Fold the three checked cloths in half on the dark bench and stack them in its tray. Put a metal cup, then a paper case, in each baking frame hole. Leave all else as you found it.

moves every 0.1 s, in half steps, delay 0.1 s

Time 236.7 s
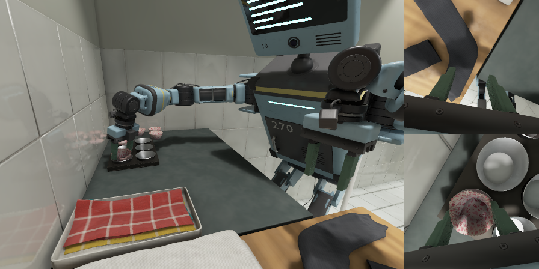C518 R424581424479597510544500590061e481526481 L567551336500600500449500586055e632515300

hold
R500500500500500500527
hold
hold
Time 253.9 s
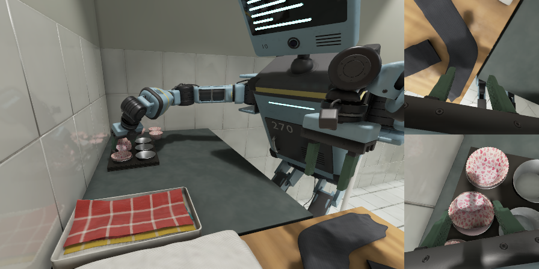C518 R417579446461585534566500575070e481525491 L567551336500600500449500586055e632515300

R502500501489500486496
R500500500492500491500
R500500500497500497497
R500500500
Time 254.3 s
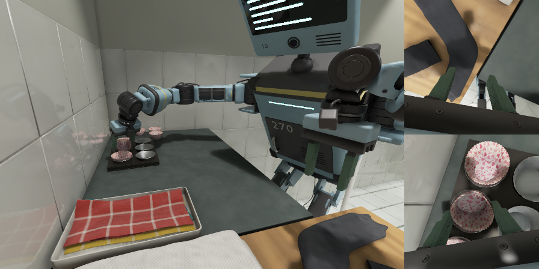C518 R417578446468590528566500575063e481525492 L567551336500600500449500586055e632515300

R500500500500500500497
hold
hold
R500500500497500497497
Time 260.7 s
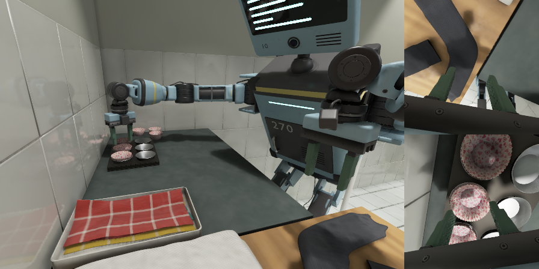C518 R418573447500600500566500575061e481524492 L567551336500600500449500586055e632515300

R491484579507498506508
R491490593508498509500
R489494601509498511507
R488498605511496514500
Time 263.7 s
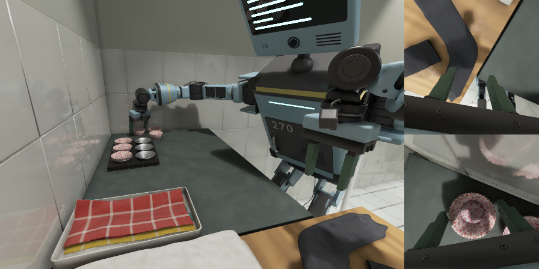C518 R410584520477596518562500579085e496525533 L567551336500600500449500586055e632515300

R500508500
hold
hold
R501500498500500500497
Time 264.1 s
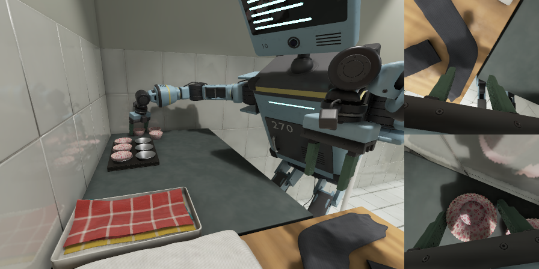C518 R410586520477596518562500579085e496525533 L567551336500600500449500586055e632515300

R501500498500500500496
hold
R500500500500500500497
hold
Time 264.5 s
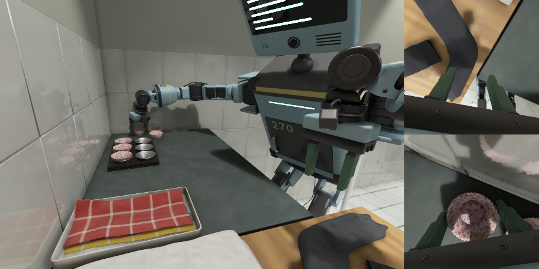C518 R411586520477596518562500579078e496525533 L567551336500600500449500586055e632515300

R500500500500500500497
hold
R500500500500500500497
hold
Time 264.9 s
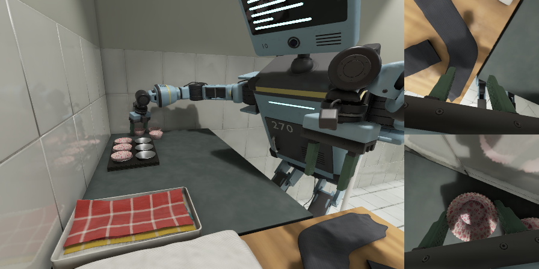C518 R411586519477596518562500579072e496525533 L567551336500600500449500586055e632515300

R500500500500500500497
hold
R500500500500500500497
hold
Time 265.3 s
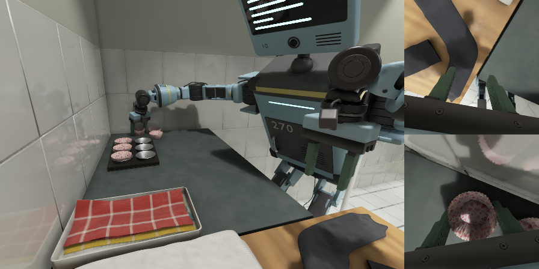C518 R411586519477596518562500579066e496525533 L567551336500600500449500586055e632515300

R500500500500500500497
hold
R500500500500500500497
hold
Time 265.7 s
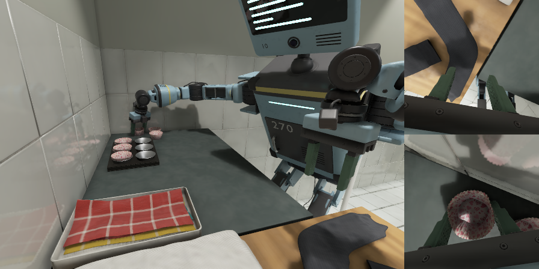C518 R411586520477596518562500579063e496525533 L567551336500600500449500586055e632515300

hold
R500500500500500500496
R500500500500500500509
hold
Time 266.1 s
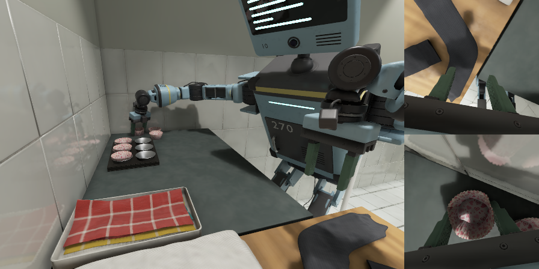C518 R411586520477596518562500579063e496525533 L567551336500600500449500586055e632515300

hold
hold
hold
R500496500
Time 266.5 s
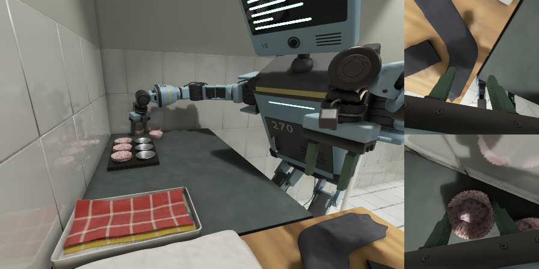C518 R411586520477596518562500579063e496525533 L567551336500600500449500586055e632515300

R500490500
R499478498
R499470496
R505462485500500500497
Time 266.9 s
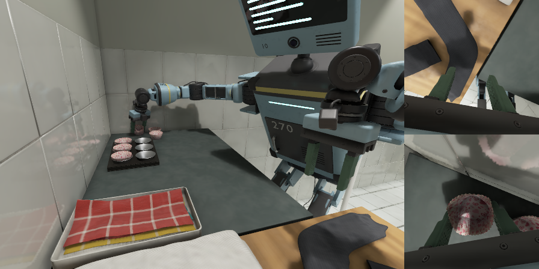C518 R410582519477596518561500579062e496524533 L567551336500600500449500586055e632515300

R510458474500500500509
R517462455500498500500
R526470441500494500500
R531480430500490500500
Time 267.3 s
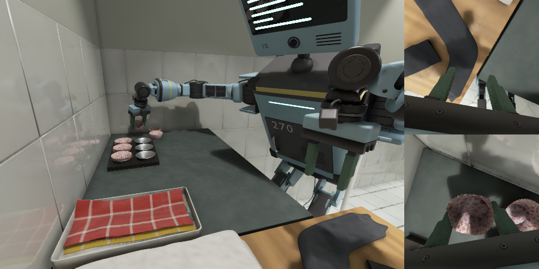C518 R414574510476596518560500580062e496523534 L567551336500600500449500586055e632515300

R532488426500486500500
R533496424500486500500
R535498425500486500500e494496492
R534500427500486500497e493496490
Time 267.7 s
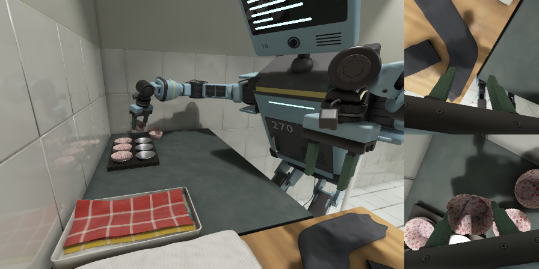C518 R421572494474595515551500586061e495523533 L567551336500600500449500586055e632515300

R533504429500486500496e488496484
R529508436499488498509e490502485
R524506447499492498500
R521508458500496500500
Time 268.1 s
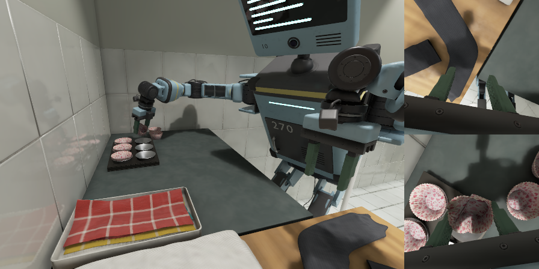C518 R428573480474596513544500590060e493523530 L567551336500600500449500586055e632515300

R516510467
R509510482
R505508491
R501506496
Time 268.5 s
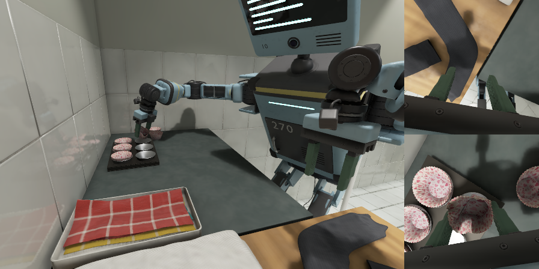C518 R430575475473595513543500590060e492524528 L567551336500600500449500586055e632515300

hold
hold
hold
R500500500497500495500
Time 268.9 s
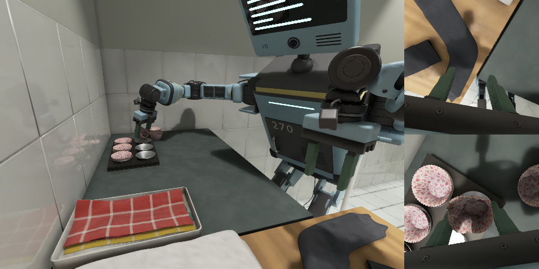C518 R430575475473596513543500590060e492524528 L567551336500600500449500586055e632515300

R500502500496500493500
R502506499494500486500
R504510499489500480500
R505512497486500475500
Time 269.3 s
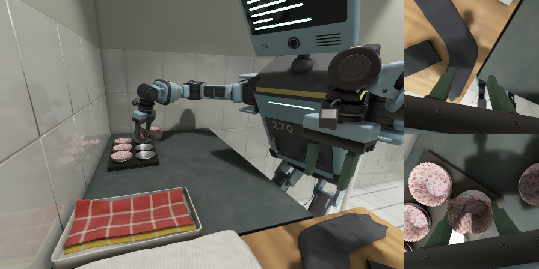C518 R430576475483598508543500590060e492524527 L567551336500600500449500586055e632515300

R505514497487500473500
R506514495489500474500
R505512497490500476500
R504510499494500486500
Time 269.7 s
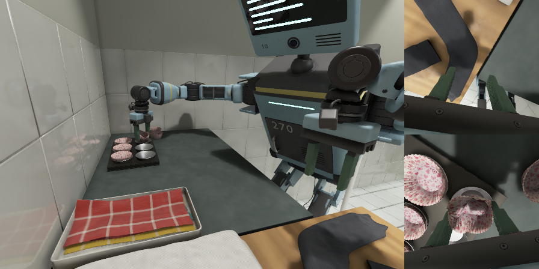C518 R431579474503600499543500590060e490525523 L567551336500600500449500586055e632515300

R502510501
R500508500
hold
R500502500
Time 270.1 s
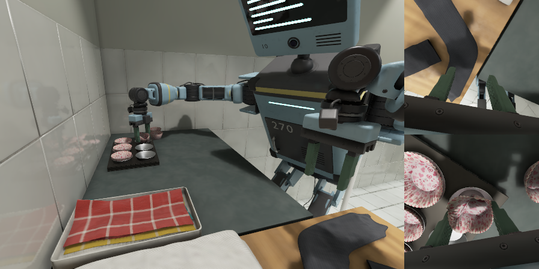C518 R432581474505600498543500590060e489526523 L567551336500600500449500586055e632515300

hold
hold
R502500499
R505500497500500500510
R507500498500500500506
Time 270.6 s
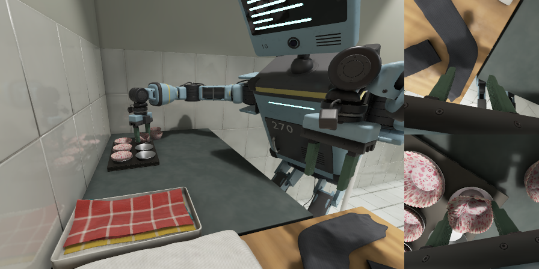C518 R432581474504600498543500590062e490526523 L567551336500600500449500586055e632515300

R504500499500500500510
hold
hold
hold
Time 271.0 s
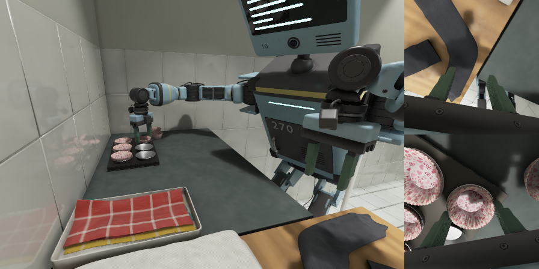C518 R433581474504600498543500590072e490526523 L567551336500600500449500586055e632515300

R500500500500500500507
hold
R500500500500500500509
hold
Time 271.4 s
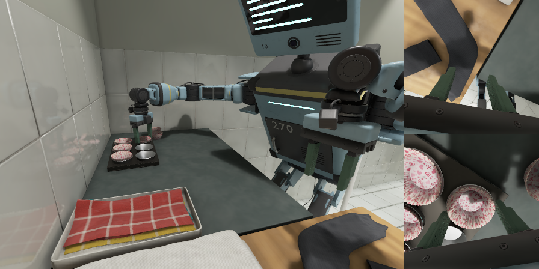C518 R433581474504600498543500590086e490526523 L567551336500600500449500586055e632515300

hold
hold
R500494500
R500488500
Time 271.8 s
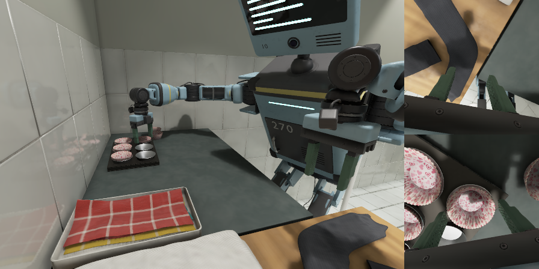C518 R433580474504600498543500590088e490526523 L567551336500600500449500586055e632515300

R500476500501500502500
R498466499503502505500
R498460499504502509500
R498462501505502512500
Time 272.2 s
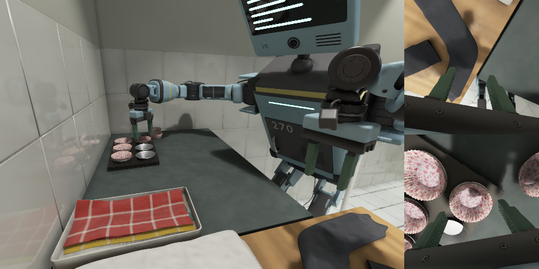C518 R432574474500600500544500590088e490524524 L567551336500600500449500586055e632515300

R498472501505504510500e503486505
R498484501e501486502
R500494500501500502500e501494502
hold
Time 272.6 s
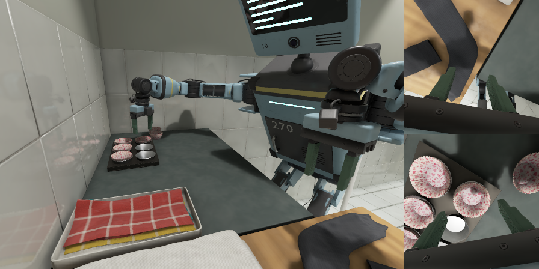C518 R432570474495600502545500589088e490522525 L567552336500600500449500586055e632515300

hold
hold
hold
B496505496
B491513488
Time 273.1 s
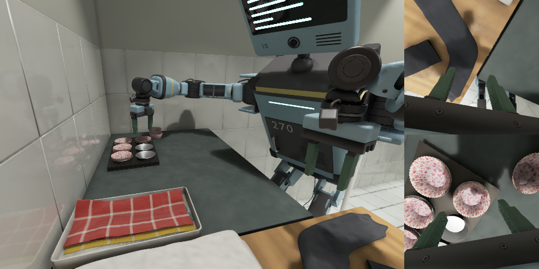C518 R433570474495600502546500589088e491522525 L566551336500600500449501586055e632515300

B485521481
R504494499 B482526478
B482526479
B485521482
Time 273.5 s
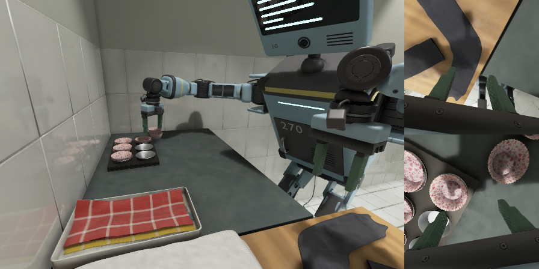C518 R447569481495600503551500586088e508522528 L572551335500600500455500589055e635515295

B491513488
hold
hold
hold
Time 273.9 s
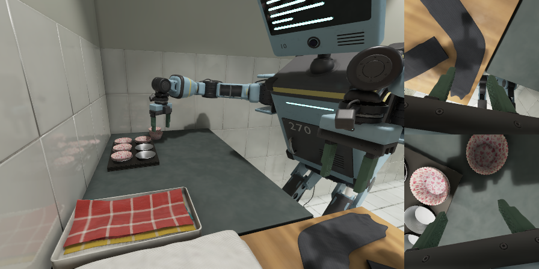C518 R451570483495600503553500585088e514522529 L573551335500600500457500590055e635515293

hold
hold
hold
hold
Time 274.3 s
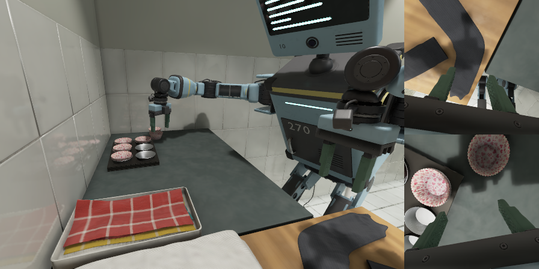C518 R451570484496600503553500585088e513522529 L573551335500600500457500590055e635515293

R496500505
R495500511500502500500
R489502524500506500500
R482504534501508502500
R474504547501510502500
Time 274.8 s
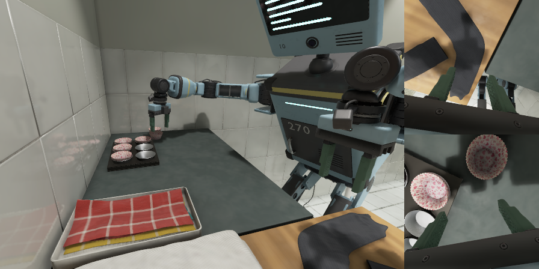C518 R449570487495600503555500583088e514522530 L573551335500600500457500590055e635515293

R472504554501512502500
R468506559501514502500
R469510557503512503500
R476514545501508502500
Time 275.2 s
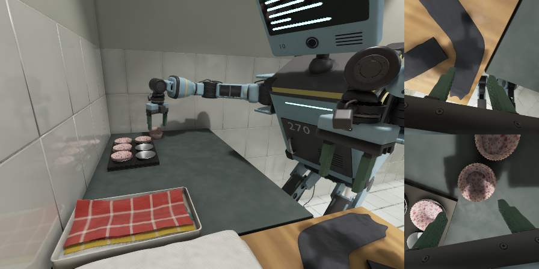C518 R444571497494600504562500579088e515522531 L573551335500600500457500590055e635515293

R482518532
R490518520
R496514507
hold
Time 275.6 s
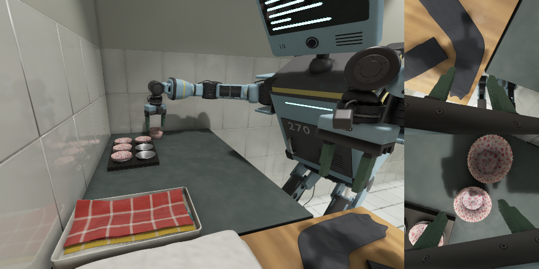C518 R440575505493600505564500577088e515524531 L573551335500600500457500590055e635515293

R500502500
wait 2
R500502500
R500506500
R500512500
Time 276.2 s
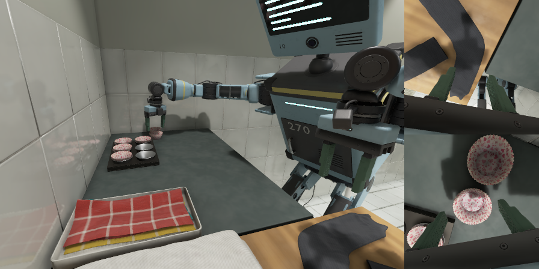C518 R440576505493600505564500577088e515524531 L573551335500600500457500590055e635515293

R500516500
R501522498
R501526498
R500528500
